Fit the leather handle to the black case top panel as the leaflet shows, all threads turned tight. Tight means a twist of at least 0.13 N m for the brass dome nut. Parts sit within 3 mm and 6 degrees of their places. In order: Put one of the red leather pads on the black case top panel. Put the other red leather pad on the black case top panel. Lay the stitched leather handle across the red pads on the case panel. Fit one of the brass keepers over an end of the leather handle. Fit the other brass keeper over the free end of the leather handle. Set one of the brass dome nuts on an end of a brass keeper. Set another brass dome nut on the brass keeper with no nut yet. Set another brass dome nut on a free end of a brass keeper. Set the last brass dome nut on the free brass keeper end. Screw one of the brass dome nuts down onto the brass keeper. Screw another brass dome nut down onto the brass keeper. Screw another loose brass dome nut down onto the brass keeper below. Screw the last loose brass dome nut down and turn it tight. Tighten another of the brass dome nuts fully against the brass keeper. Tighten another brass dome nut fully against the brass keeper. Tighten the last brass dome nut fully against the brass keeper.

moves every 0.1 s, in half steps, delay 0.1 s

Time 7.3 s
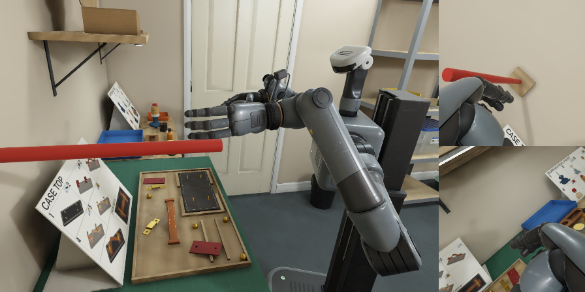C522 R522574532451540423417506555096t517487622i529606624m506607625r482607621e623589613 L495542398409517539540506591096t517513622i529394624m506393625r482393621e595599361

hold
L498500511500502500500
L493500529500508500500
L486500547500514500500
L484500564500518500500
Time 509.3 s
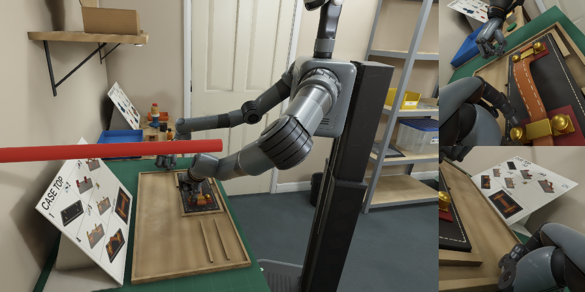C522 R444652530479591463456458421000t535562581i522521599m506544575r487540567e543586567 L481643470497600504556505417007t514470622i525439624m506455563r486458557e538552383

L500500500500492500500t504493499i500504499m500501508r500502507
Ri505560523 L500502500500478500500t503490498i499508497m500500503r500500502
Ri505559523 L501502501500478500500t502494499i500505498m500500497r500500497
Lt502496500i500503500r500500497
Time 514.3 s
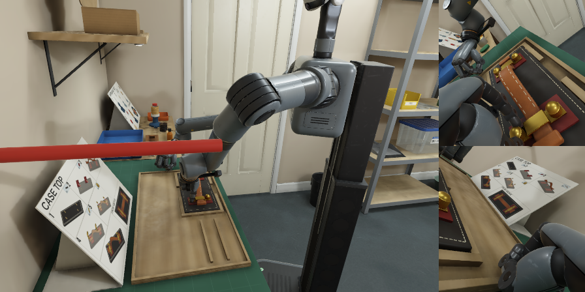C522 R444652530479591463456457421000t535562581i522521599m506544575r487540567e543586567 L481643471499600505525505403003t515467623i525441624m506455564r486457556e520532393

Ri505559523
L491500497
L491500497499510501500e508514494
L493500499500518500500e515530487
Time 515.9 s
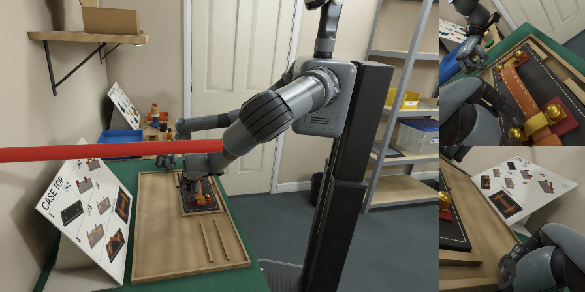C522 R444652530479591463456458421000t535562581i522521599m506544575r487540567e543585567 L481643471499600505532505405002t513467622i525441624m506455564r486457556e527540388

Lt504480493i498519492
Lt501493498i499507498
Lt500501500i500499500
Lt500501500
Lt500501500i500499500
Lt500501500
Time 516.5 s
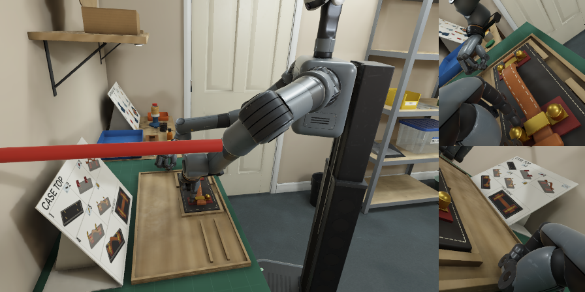C522 R444652530479591463456458421000t535562581i522521599m506544575r487540567e543585567 L480643470498600505532505405006t513469623i525438624m506455564r486457556e527540388

hold
Li500500499
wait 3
Li500501500
hold
Li500502500
hold
L500500500500498500500
L503500503500490500500
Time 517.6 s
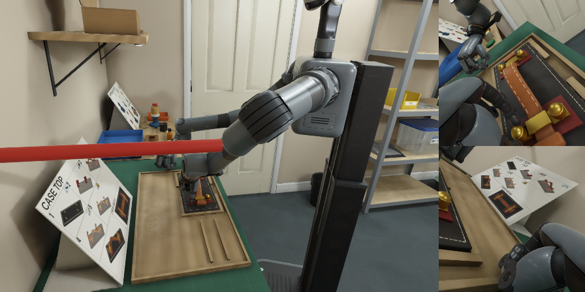C522 R444652530479591463456458421000t535562581i522521599m506544575r487540567e543585567 L480643470498600505532505406007t513470623i525438624m506455564r486457556e527540388

L503500503500478500500
L503500500500472500500
L500500500500472500500i500499500
L500502500500472500500
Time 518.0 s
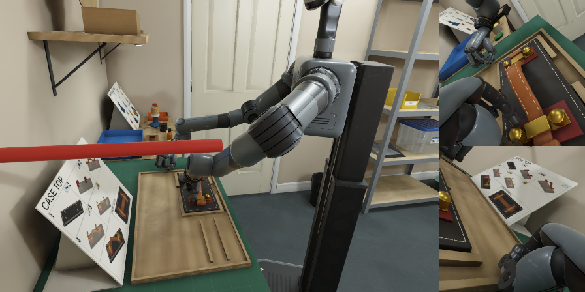C522 R444652530479591463456458421000t535562581i522521599m506544575r487540567e543585567 L481642470498600504547505412007t513470623i525439624m506455564r486457556e536549384

L500502500501474501500
L500502500501486501500i500501500
L499502501500496500500t500499499
L497502500
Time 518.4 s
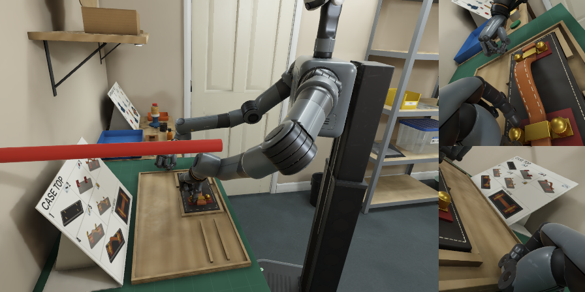C522 R444652530479591463456458421000t535562581i522521599m506544575r487540567e543585567 L481642470497600504560505420007t513470623i525438624m506455564r486457556e540554383

hold
Lt500499500
hold
Lt504503502i500502501m500501511r500503510
L499500499
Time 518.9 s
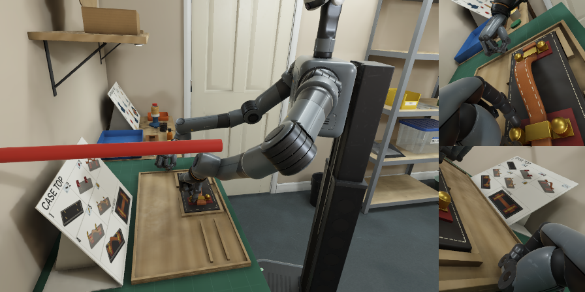C522 R444652530479591463456458421000t535562581i522521599m506544575r487540567e543585567 L481643470497600504560505420007t514471623i525439624m506456566r487458558e540554383

Li500503501
Lt502493498i500505498
Lt502481494i499516493m500500498r500500498
Lt503472490i498525487m500500497r500500497
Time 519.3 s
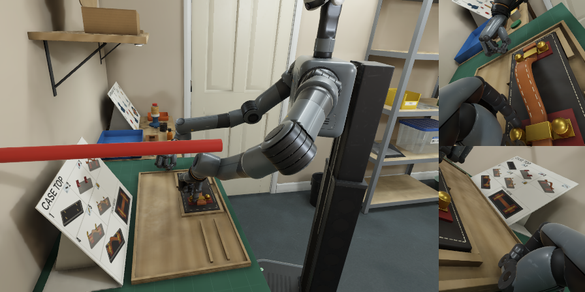C522 R444652530479591463456458421000t535562581i522521599m506544575r487540567e543585567 L481643470497600504560505420004t517469623i525441624m506456574r487460566e540554383

Lt503476492i498523489m500500497r500500497
Lt504474490i498525487m500500497r500500497
Lt504473489i498526486m500500497r500500497
Lm500500497r500500497
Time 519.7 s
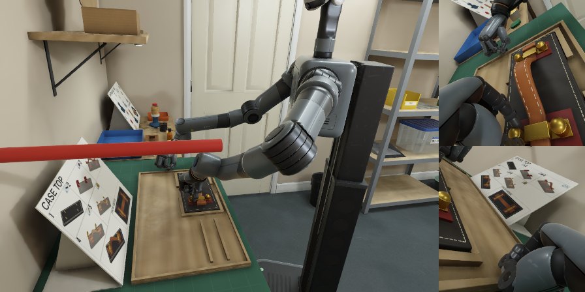C522 R444652530479591463456458421000t535562581i522521599m506544575r487540567e543585567 L481643470497600504560505420002t516468623i525442624m506456570r487460561e540554383

Lm500500497r500500497
hold
Lt505474489m500500497r500499498
L494500497500508500500
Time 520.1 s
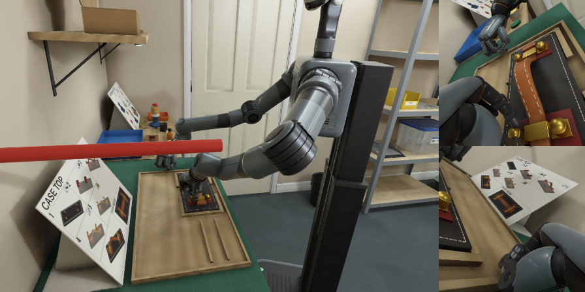C522 R444652530479591463456458421000t535562581i522521599m506544575r487540567e543585567 L481643470497600504560505420002t515467623i525442624m506456566r487460558e540554383

L494500497500522500500
L491500497500524500500m500499498r500499499
hold
hold
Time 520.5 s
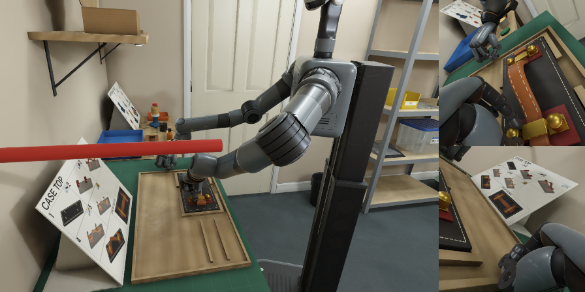C522 R444652530479591463456458421000t535562581i522521600m506544575r487540567e543585567 L482643471498600504549505413001t516467622i524443623m506456564r487458557e536549384

hold
L499502499500500500500
hold
Lt506474489i498523488r500499499
hold
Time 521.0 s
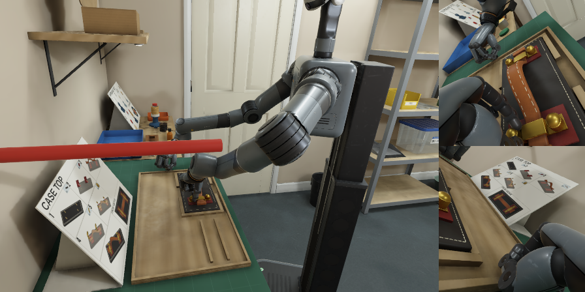C522 R444652530479591463456458421000t535562581i522521599m506544575r487540567e543585567 L482643471499600505550505413000t515466622i524444623m506455564r486457556e536550384

L499502499
hold
L497502500
hold
L499500499500500500500
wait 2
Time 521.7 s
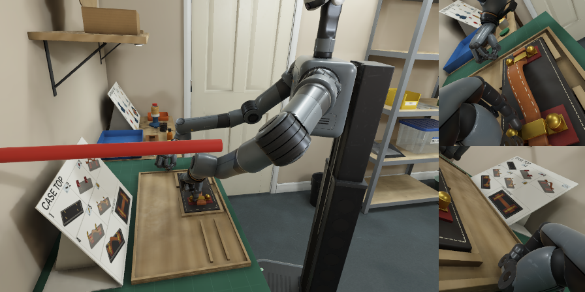C522 R444652530479591463456458421000t535562581i522521599m506544575r487540567e543585567 L482643471498600505550505414000t516466622i524444623m506455564r486457556e536550383

hold
Lt505479492i499518491
Lt502492498i500507498
Lt500501500i500499500
Lt500501500i500499500
Lt500501500i500499500
Lt500502500i500499500
Li500499500
hold
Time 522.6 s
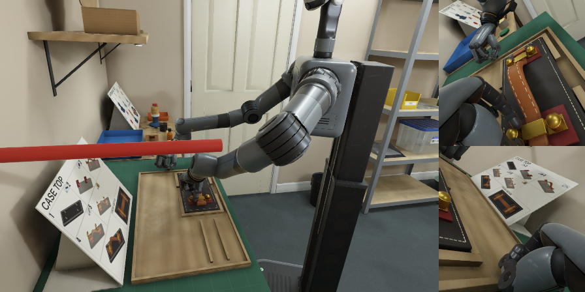C522 R444652530479591463456458421000t535562581i522521599m506544575r487540567e543585567 L482643471498600505550505413005t516469622i525441624m506455564r486457556e536550383

hold
L493502499i500500499
L487500496499502501500
hold
L494500497
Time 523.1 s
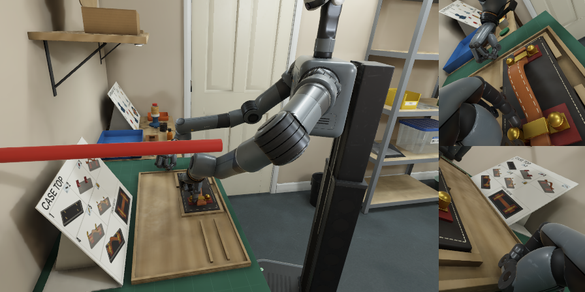C522 R444652530479591463456458421000t535562582i522521599m506544575r487540567e543585567 L481643470498600504549505413007t516470623i525439623m506455564r486457556e535549384

Lt501499500i500498501m500501511r500503510
Lt502495499i500502500m500501509r500503509
Lt502490498i499507498m500500504r500501504
Lt501492498i499507498m500500497r500500497
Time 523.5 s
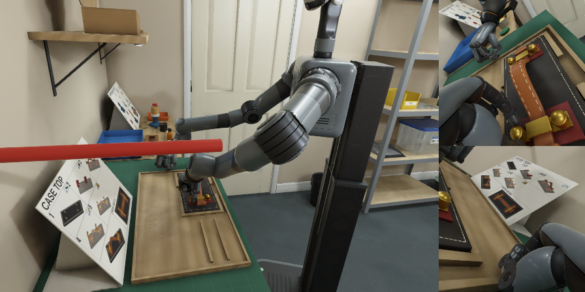C522 R444652530479591463456458421000t535562581i522521599m506544575r487540567e543585567 L480643470498600504549504413005t517469622i525438624m506457572r487460564e535549384

L499500501500494500500t500499500i500501500r500500497
L499500501500482500500i500499500m500500497r500499498
L499500501501472501500
L500502500501470501500m500499500
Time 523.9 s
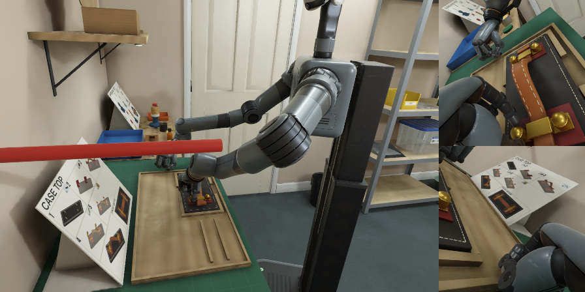C522 R444652530479591463456458421000t535562581i522521599m506544575r487540567e543585567 L480643470497600504557504418006t516469623i525438624m506456568r487459561e540554383

L500502500500476500500t501498500i500501500
L499502501500488500500m500500501
L499500501500496500500
Lr500500501
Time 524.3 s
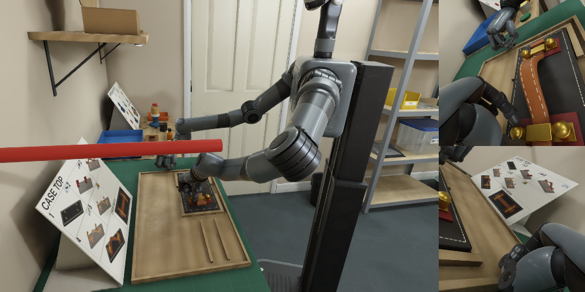C522 R444652530479591463456458421000t535562582i522521599m506544575r487540567e543585567 L480643470497600504568505427007t516470623i525438624m506456568r487459560e543558382

hold
Lt502494499i500504499
Lt502490497i499509497m500500499r500500499
Lt502487497i499511497m500500497r500499497
hold
Lt502487497i499510497m500500497r500499497
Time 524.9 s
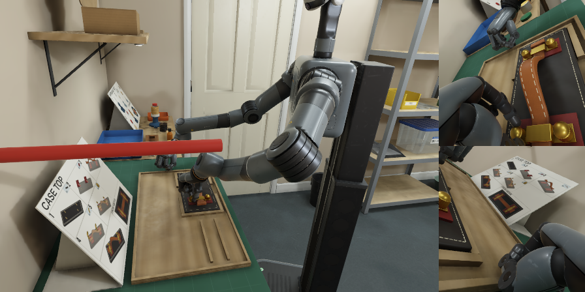C522 R444652530479591463456458421000t535562582i522521599m506544575r487540567e543585567 L481643470497600504568505427004t516468623i525440624m506456566r487458559e543558382

Lt502486496i499511496m500499498
Lm500499498
Lt503483494i499514494
Lt504480493i499517493
Lt504477491i498519491
Lt504475490i498522490
Lt505472488i498524488
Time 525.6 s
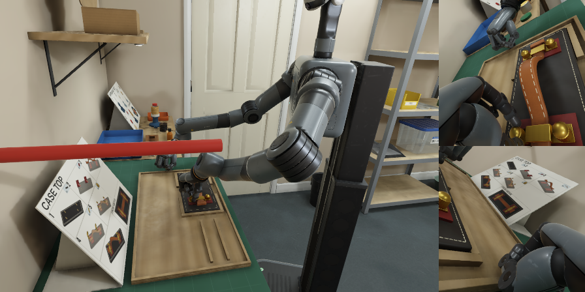C522 R444652530479591463456458421000t535562582i522521599m506544575r487540567e543585567 L481643470497600504568505427003t515467623i525440624m506455564r486457557e543558382

hold
L496500499500506500500i498524488
L493500499500520500500
L491500497500524500500
L491500497500514500500
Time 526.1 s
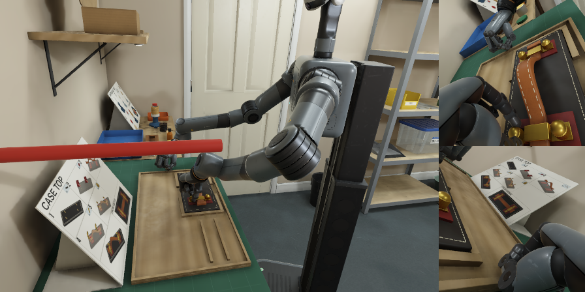C522 R444652530479591463456458421000t535562582i522521599m506544575r487540567e543585567 L481643470497600504561505421003t515467623i525441623m506455564r486457557e540554383

hold
hold
L494500500499516501500
L494500500500528500500
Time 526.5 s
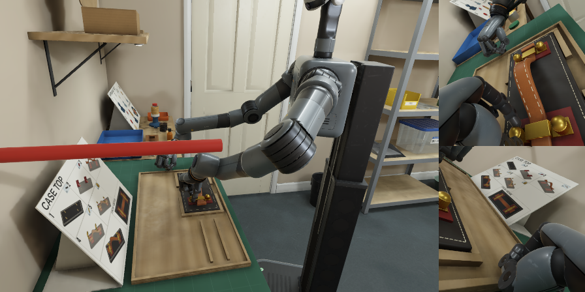C522 R444652530479591463456458421000t535562582i522521599m506544575r487540567e543585567 L481643470498600504557505418003t515467623i525440623m506455564r486457557e538552383

L493500499500520500500
L496500499
hold
hold
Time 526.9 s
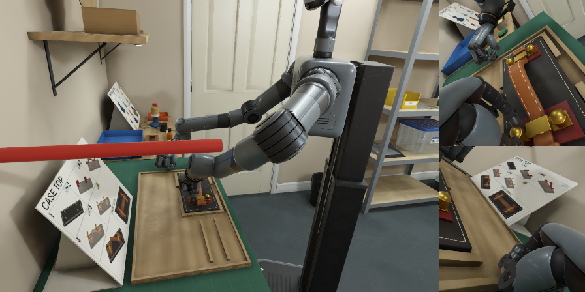C522 R444652530479591463456458421000t535562582i522521599m506544575r487540567e543585567 L481643470498600504547505412003t514467623i525440624m506455564r486457557e535548384

L497500500501516499500
L497500500500528500500t507473489i498525488r500500499
L496500499500520500500
hold
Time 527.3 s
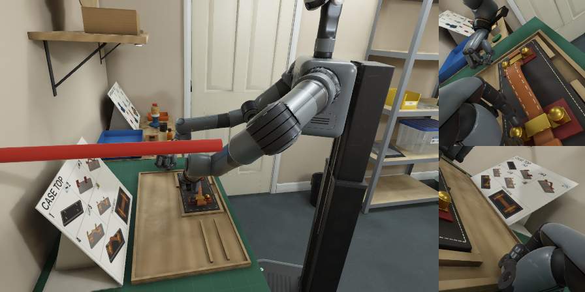C522 R444652530479591463456458421000t535562582i522521599m506544575r487540567e543585567 L480643470498600504536505407003t516467623i525440624m506455564r486457556e529542387

hold
hold
hold
L499500501500510500500e479476514
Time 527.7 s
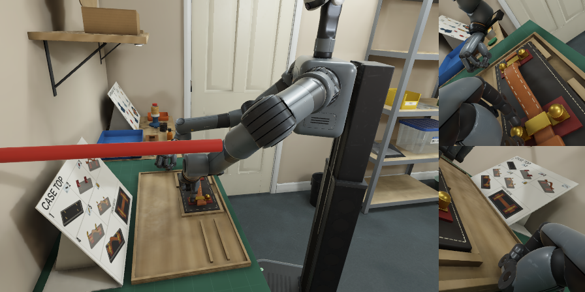C522 R444652530479591463456458421000t535562582i522521599m506544575r487540567e543585567 L480643470499600505535505406003t517467623i525440624m506455564r486457556e528542387

Re500500497 L497502500500520500500e459454530
L497500500500522500500
L500500500500514500500
L500500500e489488509
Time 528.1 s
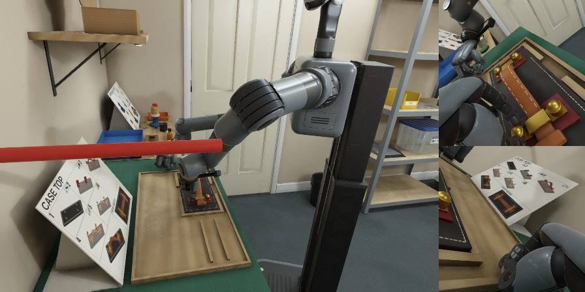C522 R444652530479591463456458421000t535562582i522521599m506544575r487540567e543585567 L480643470499600505523505403004t518467623i525440624m506455564r486457556e521534392

hold
hold
L497502497497508500500t502473488i498526487
L499500499500516500500e493500505
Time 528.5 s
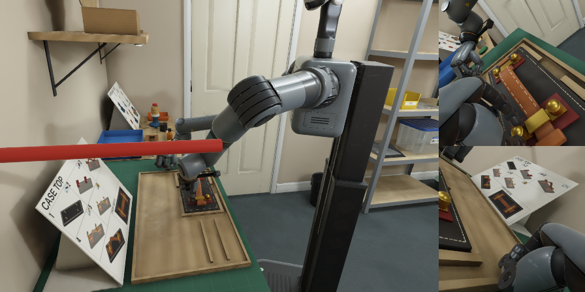C522 R444652530479591463456458421000t535562582i522521599m506544575r487540567e543585567 L480643470499600505521505402004t518467623i525439624m506455564r486457556e521533393

L500500500501512499500
hold
hold
hold
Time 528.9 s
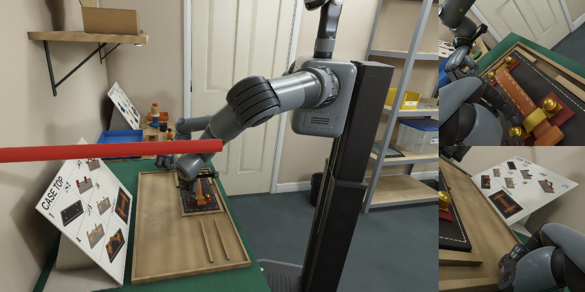C522 R444652530479591463456458421000t535562582i522521599m506544575r487540567e543585567 L481643470500600505516505401003t517466622i525439624m506455564r486457556e520533394

L494500500499496501500
L493500499499490501500
L490500496499486501500e493484505
L493500499500488500500
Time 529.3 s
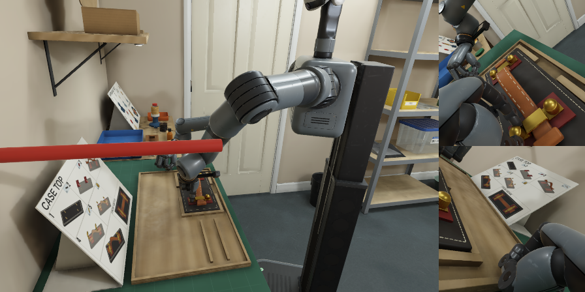C522 R444652530479591463456458421000t535562582i522521599m506544575r487540567e543586567 L481643470499600504522504403002t516466622i525439624m506455564r486457556e519530395

hold
L493500499501496501500
Le503500497
hold
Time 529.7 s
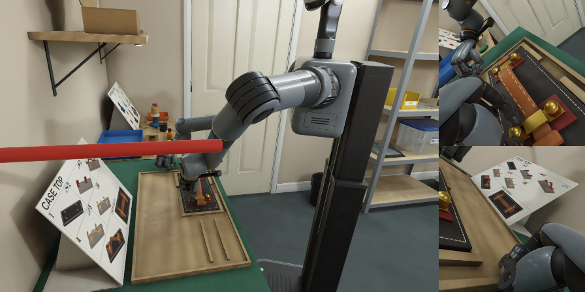C522 R444652530479591463456458421000t535562582i522521599m506544575r487540567e543586567 L481643470499600505525505403002t515466622i525439624m506455564r486457556e520531394

Rt493482506
L497502500500500500500
hold
hold
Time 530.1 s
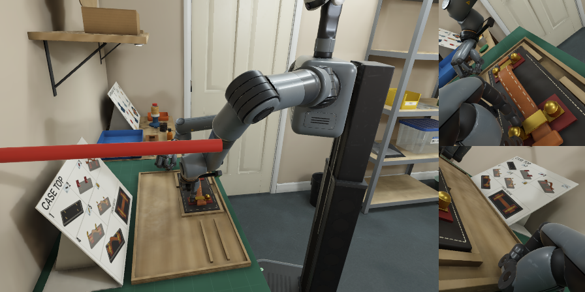C522 R444652530479591463456458421000t535562582i522521599m506544575r487540567e543585567 L481643470499600505525505403002t515466622i525440624m506455564r486457556e519531394

hold
L497502500
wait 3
Lt505476490i498525488
Lt502488496i499512495
Lt500501500i500500501
Li500499500
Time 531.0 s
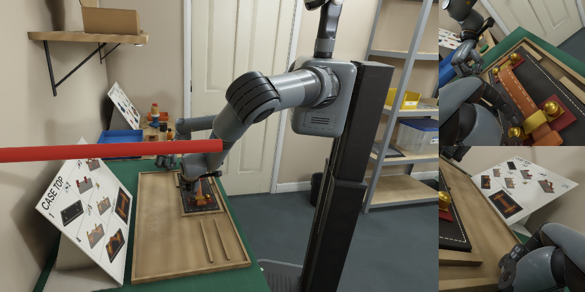C522 R444652530479591463456458421000t535562582i522521599m506544575r487540567e543585567 L481643470499600505525505403004t515467622i525439624m506455564r486457556e520531394

L499502499t500501500i500499500
Li500499499
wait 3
L497500500i500501500
L494498500
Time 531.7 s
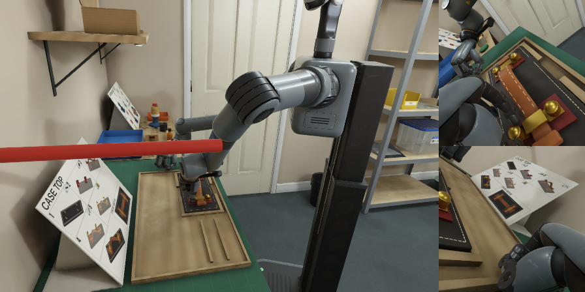C522 R444652530479591463456458421000t535562582i522521599m506544575r487540567e543585567 L481643470499600505525505403006t515468623i525437624m506455564r486457556e520531394

L493498499t500500499
L494498500
hold
Lt502502501i500499500m500501511r500502511
